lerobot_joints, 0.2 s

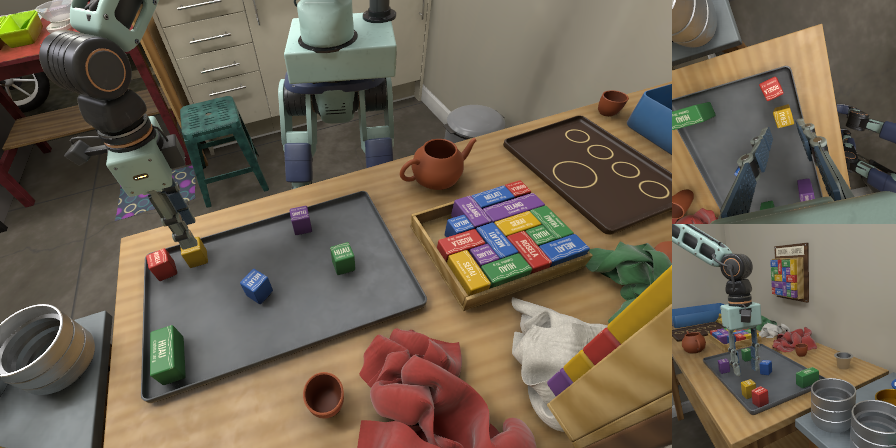R joints 17 46 -9 76 8 59 43, 580 -235 899, 0 0 -100, -95 -32 0, 44. Torso joints 335. Camera 982 67 1352, -65 -7 -75, -2 100 -8
{"j1.pos": 17.4, "j2.pos": 46.5, "j3.pos": -9.3, "j4.pos": 75.6, "j5.pos": 7.7, "j6.pos": 58.7, "j7.pos": 43.3, "grip.pos": 32, "t1.pos": 335.1}

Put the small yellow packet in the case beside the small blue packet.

{"j1.pos": 18.7, "j2.pos": 47.7, "j3.pos": -9.3, "j4.pos": 74.6, "j5.pos": 8.1, "j6.pos": 58.1, "j7.pos": 42.4, "grip.pos": 32, "t1.pos": 335.1}
